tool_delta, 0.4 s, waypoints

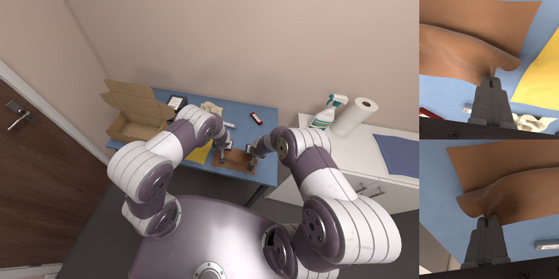R 228 745 423, 10 93 36, -97 0 25, 2. L 74 744 465, 10 92 37, -97 0 25, 2. Base. Camera 1634, 0 82 57, 100 0 0

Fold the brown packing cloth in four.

R498500503500501500501 L499500503500501500498 B502500500
